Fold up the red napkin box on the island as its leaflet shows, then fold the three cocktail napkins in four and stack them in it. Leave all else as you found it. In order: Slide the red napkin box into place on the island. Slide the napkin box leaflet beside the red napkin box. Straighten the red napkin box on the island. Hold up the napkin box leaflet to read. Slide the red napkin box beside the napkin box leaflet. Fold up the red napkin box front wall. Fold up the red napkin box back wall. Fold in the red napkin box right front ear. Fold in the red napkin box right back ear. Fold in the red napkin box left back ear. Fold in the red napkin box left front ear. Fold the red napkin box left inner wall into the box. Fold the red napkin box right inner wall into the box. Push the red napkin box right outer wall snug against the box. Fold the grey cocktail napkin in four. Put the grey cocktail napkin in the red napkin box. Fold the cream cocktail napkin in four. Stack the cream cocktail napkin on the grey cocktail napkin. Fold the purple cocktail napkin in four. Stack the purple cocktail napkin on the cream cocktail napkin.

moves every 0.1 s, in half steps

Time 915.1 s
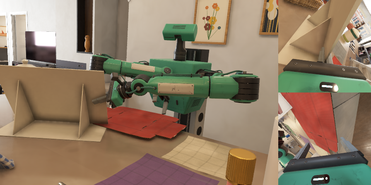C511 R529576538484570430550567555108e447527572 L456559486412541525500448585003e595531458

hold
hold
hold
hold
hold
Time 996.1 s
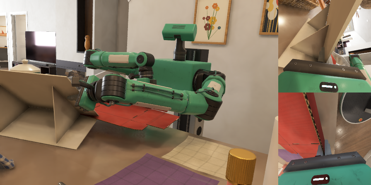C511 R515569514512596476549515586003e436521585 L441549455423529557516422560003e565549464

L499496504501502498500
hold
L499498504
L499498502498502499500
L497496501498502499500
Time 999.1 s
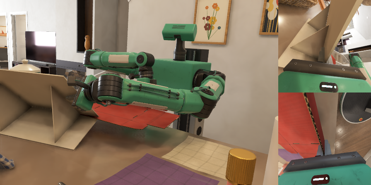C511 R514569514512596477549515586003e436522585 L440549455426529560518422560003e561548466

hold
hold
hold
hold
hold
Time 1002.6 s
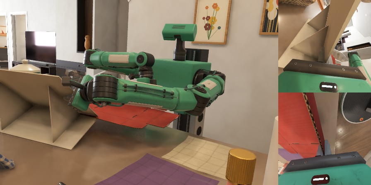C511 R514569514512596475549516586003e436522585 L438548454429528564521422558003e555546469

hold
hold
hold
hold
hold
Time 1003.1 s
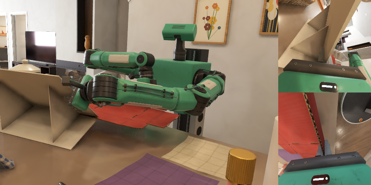C511 R515569514512596476549515586003e436521585 L438548454429528564522422559003e555546469

hold
hold
hold
hold
hold
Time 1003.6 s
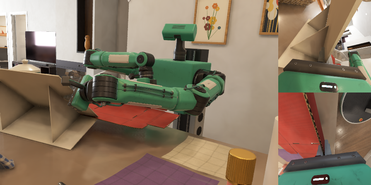C511 R515569514512596476549515586003e436521585 L438548454429529565522422559003e555546469

hold
hold
hold
hold
hold
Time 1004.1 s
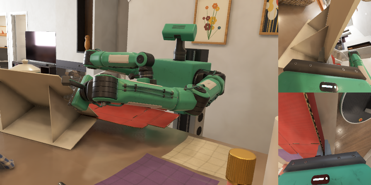C511 R515569514512596477549515586003e436521585 L438548454429529565523422559003e555546469

L499498502
hold
hold
hold
hold
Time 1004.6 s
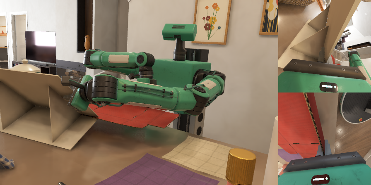C511 R514569514512597477549515586003e436521585 L438548454429528565522422559003e554546469

hold
hold
hold
hold
hold
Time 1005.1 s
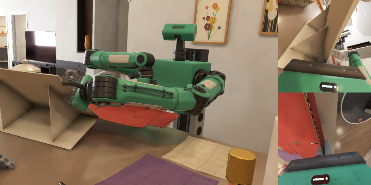C511 R514569514512597477549515586002e436521585 L438548454429528565523422559003e554546469

hold
hold
hold
L499498504
hold
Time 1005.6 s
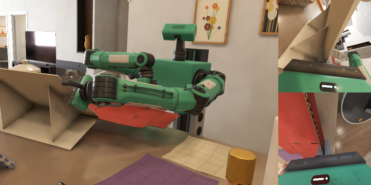C511 R514569514512596476549515586003e436521585 L438548454429528565523422558003e554546469

L499498504499500497500
L497498503
hold
hold
L499498504501498496500
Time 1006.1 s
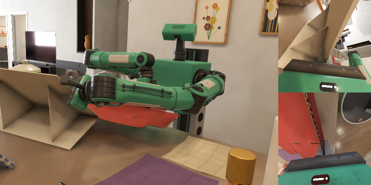C511 R514569514512597477549515586003e436521585 L438548454430528566524422559003e553545470

hold
L497500503
L497498503499500497500
hold
L496498505
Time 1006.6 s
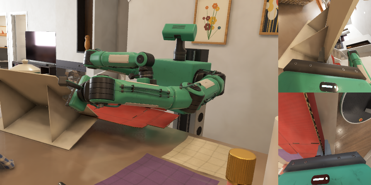C511 R514569514512597476549515586003e436521585 L437548454431527567525422557002e550545472

hold
L499496504499500497500
L499498504
L497498503
hold
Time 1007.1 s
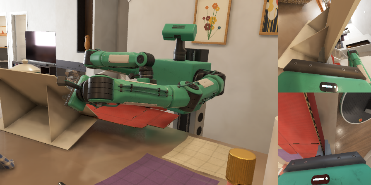C511 R514569514512596477549515586003e436521585 L437548454432528568525422557003e548544473

L497498503499498497500
L499498504499498497500
hold
hold
hold
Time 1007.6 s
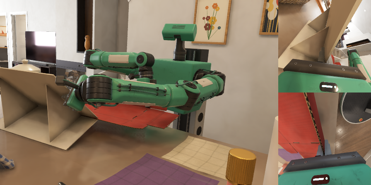C511 R514569514512596476549515586003e436521585 L436548454433528568526422557003e547543474

hold
hold
hold
hold
hold
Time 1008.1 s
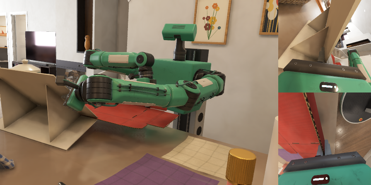C511 R514569514512596476549515586003e436522585 L436548454432528568526422557003e547543474

L501498503
hold
hold
hold
hold
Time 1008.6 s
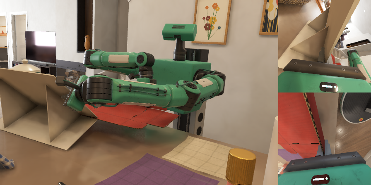C511 R514569514512596476549515586003e436521585 L436548454432527568526422557003e547543474

hold
hold
hold
hold
hold
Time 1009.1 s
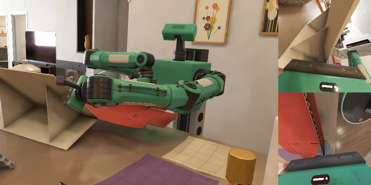C511 R514569514512596476549515586002e436521585 L436548454432527568526422557003e547543474

hold
hold
hold
hold
hold
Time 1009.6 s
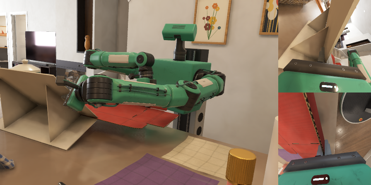C511 R514569514512596476549515586003e436522585 L436548454432527568526422557003e547543474

hold
hold
hold
hold
hold
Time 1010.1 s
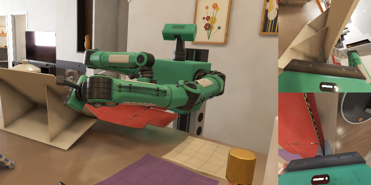C511 R514569514512596476549515586002e436521585 L436548454432527568526422557003e547543474

hold
hold
hold
hold
hold
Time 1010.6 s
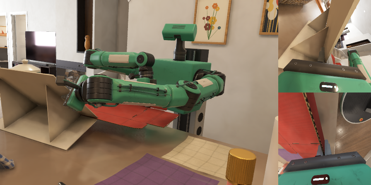C511 R514569514512596476549515586003e436521585 L436548454432527568526422557003e547543474

hold
hold
hold
hold
hold
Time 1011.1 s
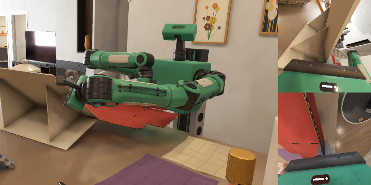C511 R514569514512596476549515586003e436522585 L436548454432527568526422557003e547543474

hold
hold
hold
hold
hold
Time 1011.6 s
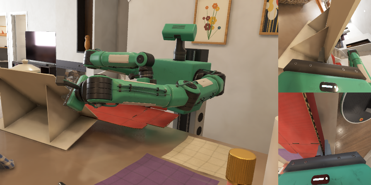C511 R514569514512596476549516586003e436521585 L436548454432527568526422557003e547543474

hold
hold
hold
hold
L501498504499500496500
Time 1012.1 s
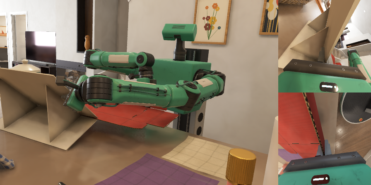C511 R514569514512596476549515586003e436521585 L436548454432527568526422557003e547543474

L501498504
L499498504
L499498504499500496500
L498498506
L498500506499500496500
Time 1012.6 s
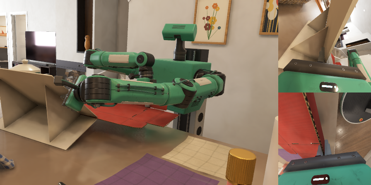C511 R514569514512596476549515586003e436521585 L436548454433527569527422557003e543542476

hold
L498498506
L499498504499500497500
L500498506e437464556
Le455472541
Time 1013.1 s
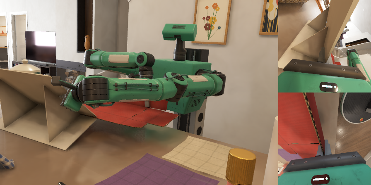C511 R514569514512596476549516586003e436521585 L435548453434527570527421556003e534536484

hold
L506498506
L506498506499500497500
hold
L504498508499498497500
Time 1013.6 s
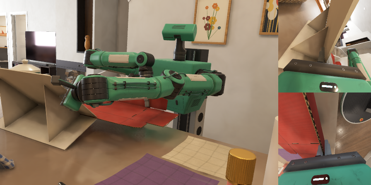C511 R514569514511596476549516586003e436521585 L435548454435527571528422556003e533536485

L504498508
hold
hold
hold
hold
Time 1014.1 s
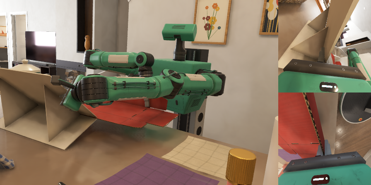C511 R514569514512596477549515586003e436522585 L435548454435527571528422556003e532535486

hold
hold
hold
hold
hold
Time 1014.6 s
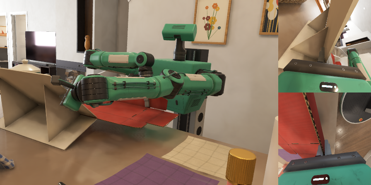C511 R514569514512596476549515586003e436521585 L435548454435527571528422556003e532535486

hold
hold
hold
hold
hold
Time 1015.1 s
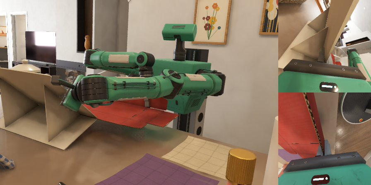C511 R514569514512596476549515586003e436521585 L435548454435527571528422556003e532535486

hold
hold
hold
hold
hold
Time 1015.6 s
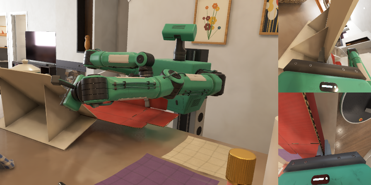C511 R514569514512596476549515586003e436522585 L435548454435527571528422556003e532535486

hold
hold
hold
hold
hold
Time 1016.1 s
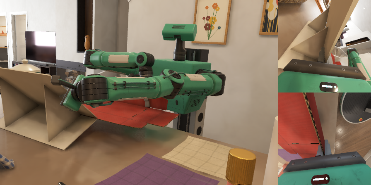C511 R514569514512596476549515586003e436522585 L435548454435527571528422556003e532535486

hold
hold
hold
hold
Le517514483
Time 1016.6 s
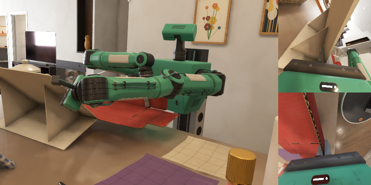C511 R514569514512596476549515586003e436522585 L435548454435527571528422556003e532535486

L506498508e530522468
L506498508499498496500e534526465
hold
hold
hold
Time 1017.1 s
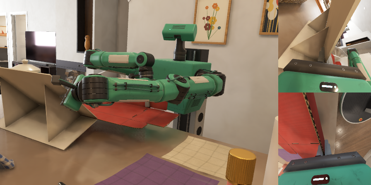C511 R515569514512596476549515586003e436522585 L435548454435528571528422556003e538539481

hold
hold
L506498508501500498500e468482529
Le458474540
L504496512
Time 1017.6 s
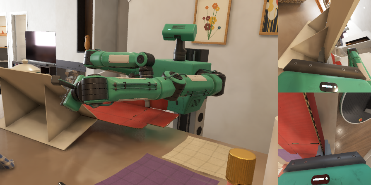C511 R515569514512597477549514586003e436521585 L435548454435528571529423556003e533536485

hold
hold
hold
hold
hold
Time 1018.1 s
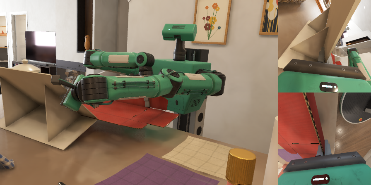C511 R514569514512596476549515586003e436522585 L435548454435528571529422556003e531534487

hold
hold
hold
hold
hold
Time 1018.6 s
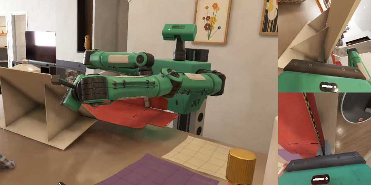C511 R514569514512596476549515586002e436521585 L435548454435528571529423556003e531534487

hold
hold
hold
hold
hold
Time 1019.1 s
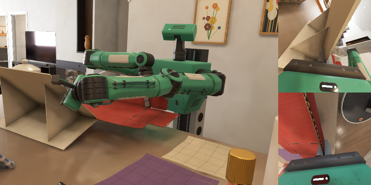C511 R514569514512596476549515586003e436522585 L435548454436528571529423556003e531534487

hold
hold
hold
hold
hold
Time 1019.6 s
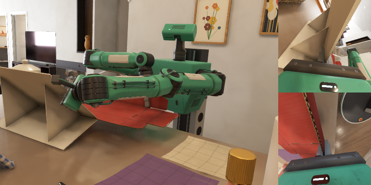C511 R514569514512596476549515586003e436521585 L435548454436528571529423556004e531534487

hold
hold
hold
hold
hold
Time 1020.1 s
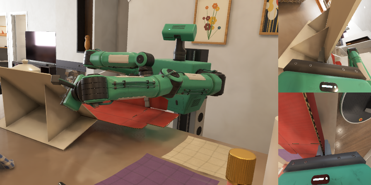C511 R514569514512596476549515586003e436521585 L435548454435528571529423556004e531534487

hold
hold
hold
hold
hold
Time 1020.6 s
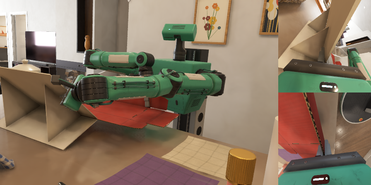C511 R514569514512596476549515586003e436521585 L435548454435528571529422556003e531534487

hold
hold
Le517516481
Le524520475
Le530524470
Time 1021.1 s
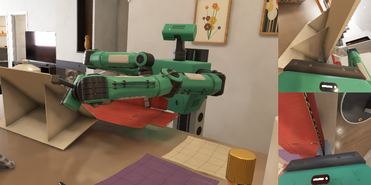C511 R514569514512596477549514586003e436522585 L435548454435528571529423556004e531534487

Le527522471
L504496508e524520475
L504496508e523518476
hold
hold
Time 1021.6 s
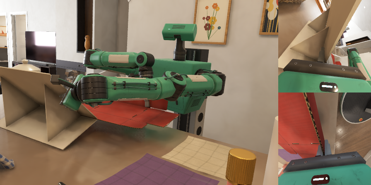C511 R514569514512596476549515586003e436521585 L435548454436528571529422556004e534537484

hold
Le506508494
L506498508
Le496500505
Le477484524
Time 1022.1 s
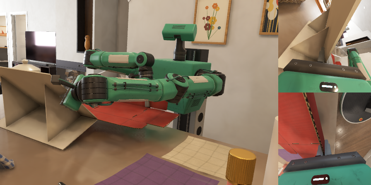C511 R514569514512596476549515586003e436522585 L435548454435527571529422556004e536538482

Le474482527
Le474482525
Le474484525
Le474484525
Le474484525
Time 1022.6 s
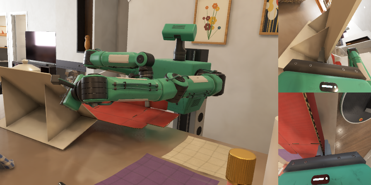C511 R514569514512596476549515586002e436521585 L435548455435528571529423556004e536538482

Le474484525
Le474484525
Le474484525
Le474484525
Le474484525
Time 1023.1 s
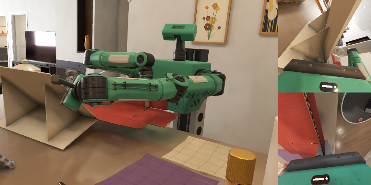C511 R514569514512596476549515586003e436521585 L435548455435528571529423556004e536538482

Le474484525
Le474484525
Le474484525
Le474484525
Le474484525
